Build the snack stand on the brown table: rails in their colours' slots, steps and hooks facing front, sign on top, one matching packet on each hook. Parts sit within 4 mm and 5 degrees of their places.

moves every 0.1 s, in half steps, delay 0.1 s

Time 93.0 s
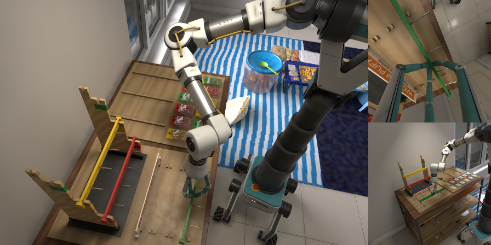C552 R514726345497598483533485407003t500495699i511508700m495502699e501628445

R416372519m513493495
R407376519
R404378521501500502500
R402380521
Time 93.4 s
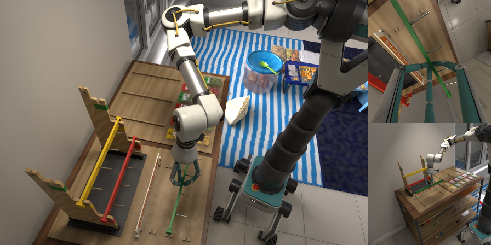C552 R502705347496598483533485407003t500495699i511508700m495502699e498617451

R401380519501500502500
R401380519501500502500
R402380521
R404380521501500504500
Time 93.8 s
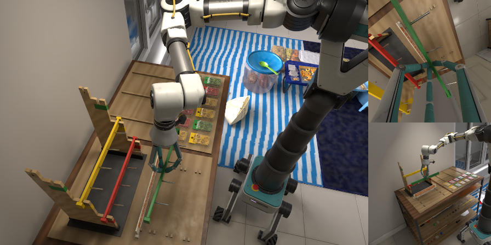C552 R486687350495598483533486407003t500495699i511508700m495502699e497609455

R404380521
R402380521
R400384522
R394390524501500502500e492480463
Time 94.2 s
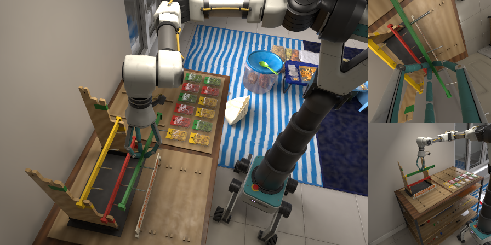C552 R470668353494598484533487407003t500495699i511508700m495502699e497604456

R384402525
R376416527
R368434528
R364454529
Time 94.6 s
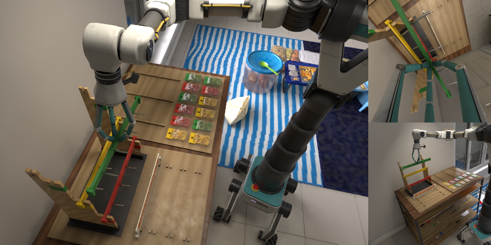C552 R451652356494598484534487407003t500495699i511508700m495502699e496601451

R373482529
R388506526501500504500
R416524521
R442532515
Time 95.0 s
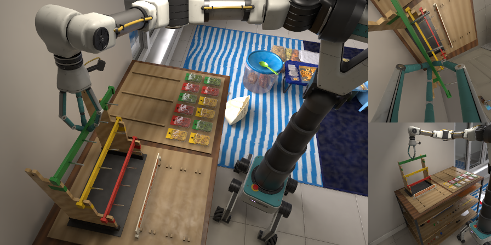C552 R430648360494598484534486407003t500495699i511508700m495502699e495600441

R470524510
R489514504
R499504503
hold
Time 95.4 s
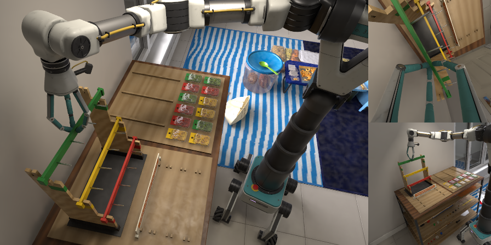C552 R422652362493598484534487407003t500495699i511508700m495502699e495601436

hold
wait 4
R507496502
hold
hold
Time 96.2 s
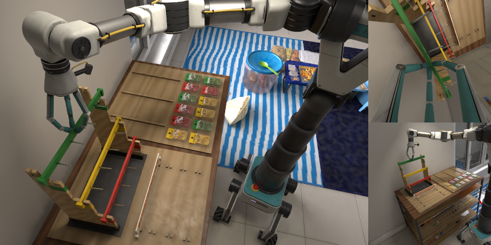C552 R422652362493598484534488407003t500495699i511508700m495502699e495601436

R507498502
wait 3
R503500503497496499500
R504504505497492497500
R502506506496490495500
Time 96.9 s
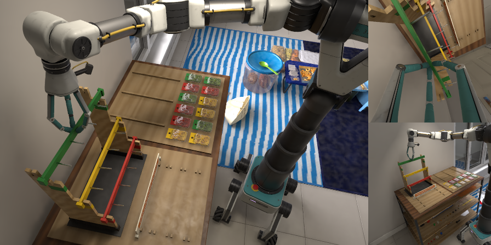C552 R422652362493598484535487407003t500495699i511508700m495502699e495601436

R502508506498490494500
R503506503499492496500
R505506503
R505504503
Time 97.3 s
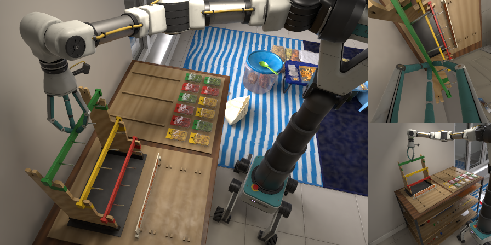C552 R422654362497598482539485409003t500495699i511508700m495502699e495601435

R505506503
R505512503
R504522501
R504530501
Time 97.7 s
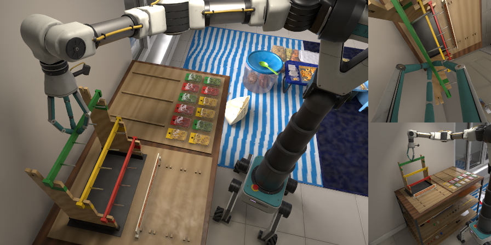C552 R422655363497598482539485409003t500495699i511508700m495502699e495601435

R504530501
R505522503
R505512503
hold
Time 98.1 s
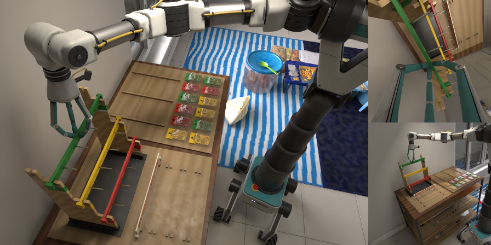C552 R422660363497598482539485409003t500495699i511508700m495502699e495603436

hold
hold
hold
hold
Rt500506498i492495497m506497497
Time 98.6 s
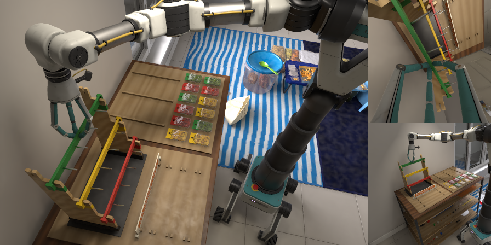C552 R422660363497598482539485409003t500495699i511508700m495502699e495603436

Rt500501500i500500501m500500501
Rt500499500i501500500m499500500
Rt500498500i501500500m499501500
Rt500498499i501501499m499501499
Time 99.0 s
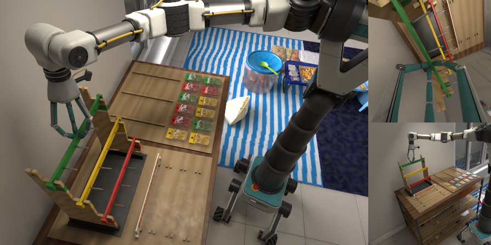C552 R422660363497598482539485409006t500494700i513509701m494503700e495603436

Rt500497500i502501500m498502500
Rt500489500i507503499m491506500
Rt500489500m491506500
Ri504501499
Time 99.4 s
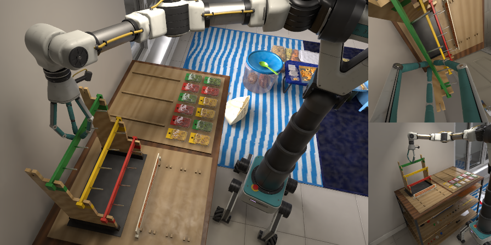C552 R422660362497598482539485409019t500486699i517511700m488506699e495603436

Rt500498500i499499500
Ri497498500
hold
hold
